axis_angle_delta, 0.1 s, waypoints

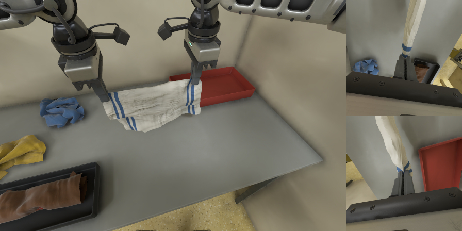R 483 -63 233, 7 2 -100, 97 24 7, 3. L 410 179 234, 8 0 -100, -96 -26 -7, 2. Base. Head 0 49. Camera 118 0 488, 66 0 -75, 0 -100 0

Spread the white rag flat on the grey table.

right position: 5.4 2.3 2.0; rotation: 0.17 -0.96 0.22 4.1; gripper: 0.0
left position: 6.2 2.8 1.9; rotation: 0.58 -0.81 0.01 3.9; gripper: 0.0
base: 0.0 0.0 0.0
head: 0.0 0.2
